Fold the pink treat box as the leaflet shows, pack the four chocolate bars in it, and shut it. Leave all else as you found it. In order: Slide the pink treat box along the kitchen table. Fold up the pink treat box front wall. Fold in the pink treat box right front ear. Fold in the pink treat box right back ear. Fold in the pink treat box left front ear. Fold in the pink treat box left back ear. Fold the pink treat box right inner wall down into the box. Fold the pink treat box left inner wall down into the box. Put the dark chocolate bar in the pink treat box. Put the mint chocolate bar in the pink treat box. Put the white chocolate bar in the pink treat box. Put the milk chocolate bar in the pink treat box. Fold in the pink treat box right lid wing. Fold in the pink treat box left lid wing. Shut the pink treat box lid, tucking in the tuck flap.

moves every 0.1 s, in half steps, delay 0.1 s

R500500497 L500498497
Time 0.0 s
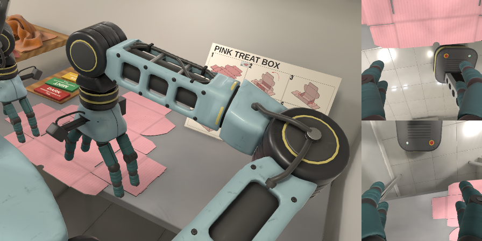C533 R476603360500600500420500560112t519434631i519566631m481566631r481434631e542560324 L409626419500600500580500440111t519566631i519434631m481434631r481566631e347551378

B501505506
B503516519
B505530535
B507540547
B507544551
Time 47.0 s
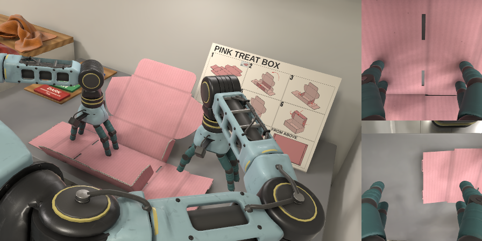C533 R527634402502600499410502543112t519434631i519567631m481566631r481434631e545591331 L452657448500600501410500543111t519566631i519434631m481434631r481566631e379595425

R361498563
R367510561
R390542550
R417580538 L498516496
R449616522 L498496496t500496502r500496501
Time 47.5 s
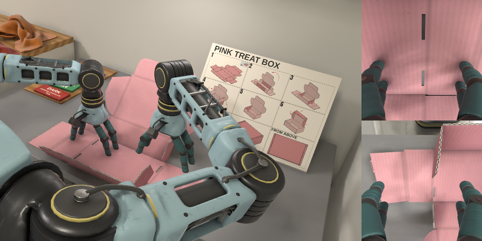C533 R502637414501600500410501543112t519434631i519567631m481566631r481434631e535594348 L452657448500600501410500543111t519566631i519434631m481434631r481566631e379595425

R473630512 L491480498
R488612503 L456474509
R496580499 L417474521t500498500r500499500e429482502
R496544495 L387480531t500502498i500499499r500503499
R498520496 L374484535t500504498i500497499m500499500
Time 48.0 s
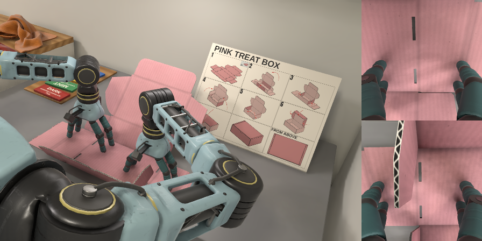C533 R497657417500600500410500543112t519434631i519567631m481567631r481434631e532602349 L444654451500600501410500544108t518562633i519437633m481434631r481562632e369593426

Ri500499500 L371490539
L371492536499498502500
L372492524
L379494502m500501500r500501500
Rr500502501 L397500461
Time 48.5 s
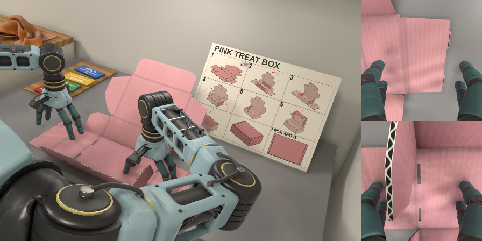C533 R497657417500600501410500543112t519433631i519566631m481566631r481433631e532602348 L418652457500600500410500543111t518566631i519434631m481433631r481565631e349591421

Rt500502501r500503501 L419508422
R501518496t500503501 L435512394e412486447
Rm500500499 L443512380
L445512374
Rr500504501 L456512375
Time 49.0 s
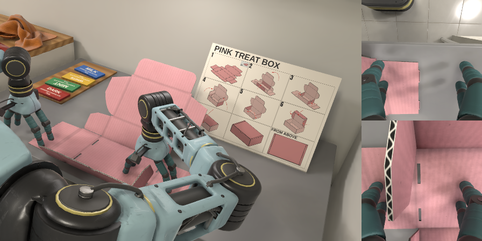C533 R497657417500600501410500543112t519433630i519566631m481566631r481433631e532602348 L402653441500600502410500543111t518566631i519434631m481434631r481566631e331588410

Rt499504501 L495510386
L531508406
Rt500504502m500500501r500504502 L539504437
Rt500504502i500499501
Rm500499501r500505502
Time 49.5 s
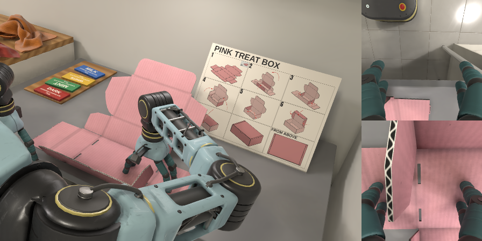C533 R497657417500600501410500543112t518433630i519567631m481567630r481433630e532602349 L402655422500600501410499543111t518566631i519434631m481434631r481566631e329589408

hold
Rt500504502r500505502
hold
Rm500499501
Rt500505502
L503502500
Ri500498501
Rr500505502
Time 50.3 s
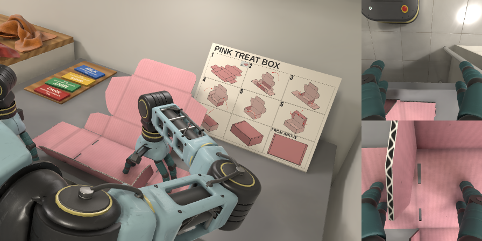C533 R497657417500600501410500543112t518433631i519567631m481567631r481433631e532602349 L403655421500600500410500543111t518566631i519434631m481434631r481566631e329589409

L502500501
Rm500498500
hold
Rr500506502
Rt500505502 Lt500499500i500501500m500501500r500499500
Rm500498501r500506503 L510494513t500495500i500505500m500505500r500495500
Rt500506501 L522482534t500495500
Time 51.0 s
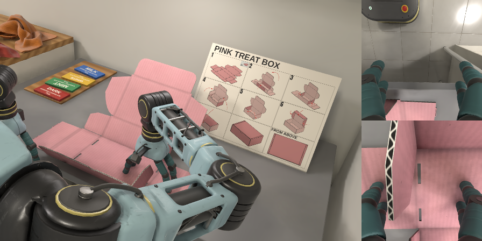C533 R497657417500600500410500543112t518433631i519567631m481566631r481434631e532602349 L404655422500600500410500543111t518565631i519435632m481436631r481565631e330589409

L535476554t500495500m500505500r500496500
L542476564t500495500i500503500m500504500r500496500
Ri500497501 L550482567t500495500i500504500m500504500r500496500
L555488566m500503500r500496500e560502540
Rt500504502r500507502 L565494561i500503500r500497500e569500541
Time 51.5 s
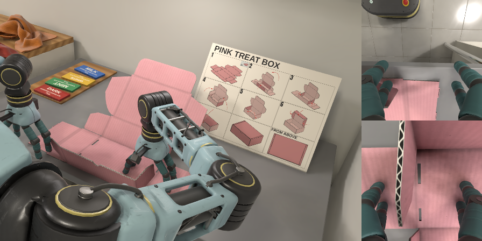C533 R497657417500600501410500543112t518435631i519566631m481566631r481433631e532602349 L412651434500600500410500543098t519556631i519442632m481443632r481558632e338590415

L570496553t500496501i500504501m500505501r500495501
L579498541t500491501i500513502m500514502r500487502
Rr500507502 L582500527t500486501i500521502m500521501r500479502
L584502505t500503500i500498499m500496499r500502499
Rt501504502m500498502 L579506481t500508499m500488497
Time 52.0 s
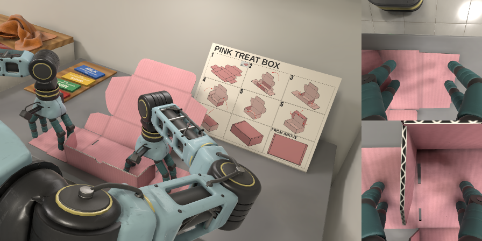C533 R497657417500600501410500543112t518435631i519566631m481566631r481434631e532602349 L427651441499600500410500543073t519546632i519456634m481458633r481543633e354591423

L567512457m500481497
Rt501503502 L553516440501500498500i500492498m500489498
Rt500503502 L536514442i500493498m500497499r500503499
L520510460m500501500
L495502504i500494498m500502500
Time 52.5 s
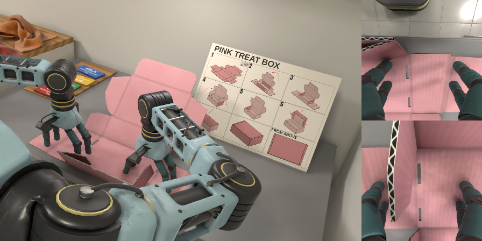C533 R497657417500600501410500543112t519434632i519566631m481566632r481434631e532602349 L437653432500600501410500543095t519556631i519445631m481442631r481556631e361594424

Rt500503501m500497500 L466494552
L439492589
L421492606e453480490
L415494611i500502500
Rt500503500 L416494609i500503501
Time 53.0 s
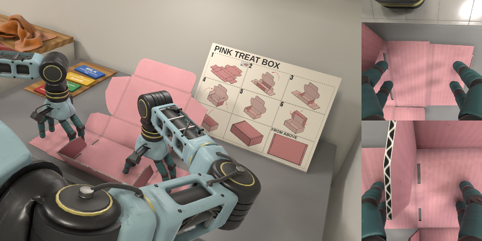C533 R497657417501600500410500543112t519434632i519566631m481566631r481435631e532602349 L426652447500600500410500543099t519556631i519441630m481443631r481556631e354591423

L433494617
Rr500505502 L455498626503500500500
L489502632510500497500
L522510631520500493500
Rm500498501 L544516628530500487500
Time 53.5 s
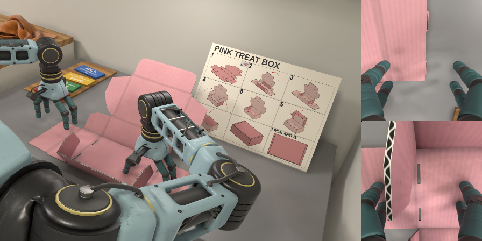C533 R497657417500600501410500543112t518434631i519566631m481566631r481434631e532602348 L419652472502600503410501543096t519556631i519443631m481443631r481556631e358591424

L557520625535500486500
Rt501503502 L573518599532500487500
L593514557528500489500e578508509
L581504508518500493500e546498505
Re499500502 L546490469506500499500e506492502
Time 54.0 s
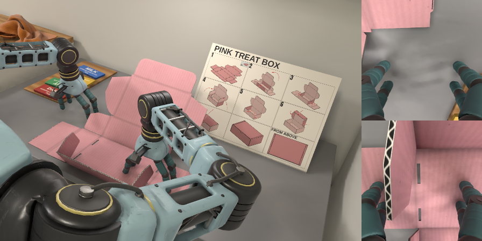C533 R497657417500600501410500543112t519434631i519566631m481566631r481434631e532602349 L433655489510597521410500543096t519556631i519444631m481443631r481556631e372593426

Rt500503501 L507482443498500503500
L484478431492500504500
L477482423492500504500
L479484422492500504500
Rr500505502 L485488419493500502500
